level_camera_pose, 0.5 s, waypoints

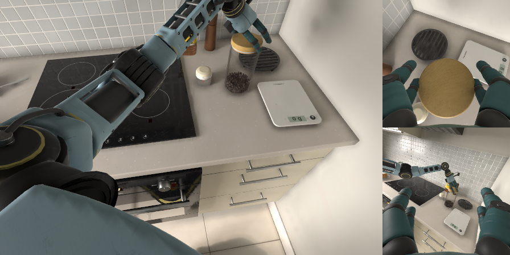R 394 166 157, -60 7 80, 77 -23 60, 112, tips 19 -66 131, 19 66 131, -19 66 131, -19 -66 131. L 191 361 633, 55 77 33, 52 0 -85, 99, tips 19 58 131, 19 -57 131, -19 -55 132, -19 55 132. Camera 1470, 0 80 59, 100 0 0
R598541289440507580577477560112t500500500i500500500m500500500r500500500 L548590408555577533552500415099t500500500i500500500m500500500r500500500

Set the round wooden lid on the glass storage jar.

R598541289440507580577476560112 L548594408555577534552500415104t500502500i500497500m500522503r500482503
